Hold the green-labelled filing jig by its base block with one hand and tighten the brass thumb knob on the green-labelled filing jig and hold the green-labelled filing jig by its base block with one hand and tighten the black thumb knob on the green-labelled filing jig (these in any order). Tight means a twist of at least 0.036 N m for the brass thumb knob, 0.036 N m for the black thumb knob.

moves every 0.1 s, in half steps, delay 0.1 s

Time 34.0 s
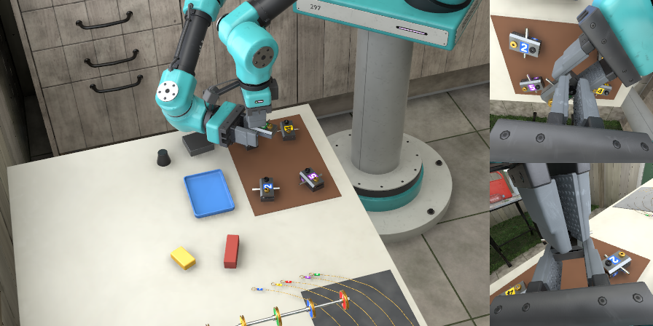C542 R493792597589500455455500411029 L491786599500600500502500600011

L498500501499606498500
L500500500498606501500
L500500500500604503500
L500500500500604500500
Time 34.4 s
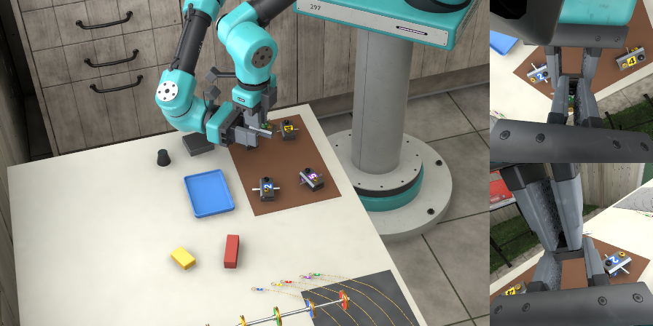C542 R492792597589500455455500411029 L490786599500600500573500569011

L498498501500606500500
L498500501498606501500
L500500500498604501500
L500500500500606500500
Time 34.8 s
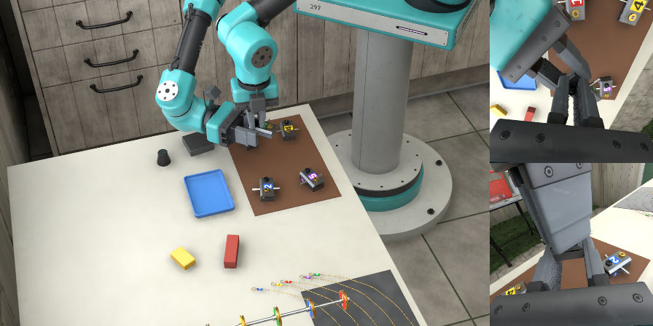C542 R493792597589500455455500411029 L490786599500600500600500497011

L500500500500608500500
L500500500500598500510
L500498500500560500505
L500500500501522502500
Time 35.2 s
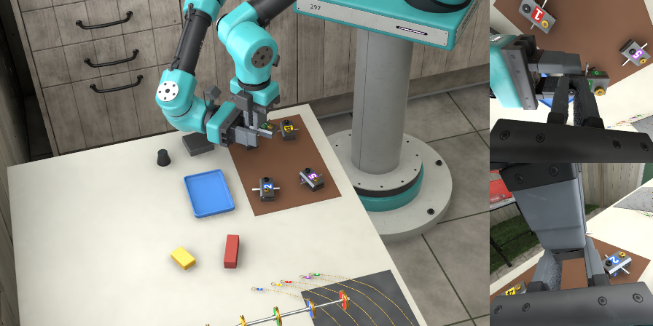C542 R493792597589500455455500411029 L490786599500600500572499431018

L500500500
L500500500500492500500
L500500500500456500500
L500500500500416500500
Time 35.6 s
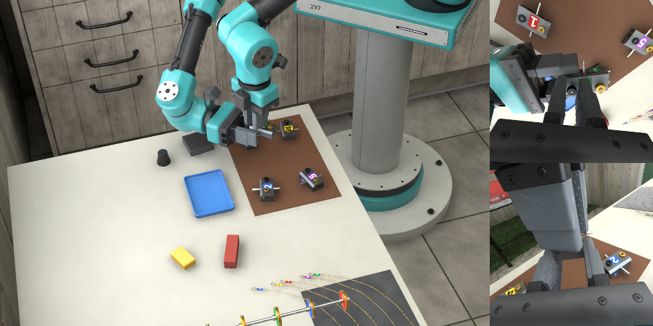C542 R493792597589500455455500411029 L490786599500600500574500432016

L500500500500398500500
L500500500500396500500
L500500500500396500500
L500500500500394500500
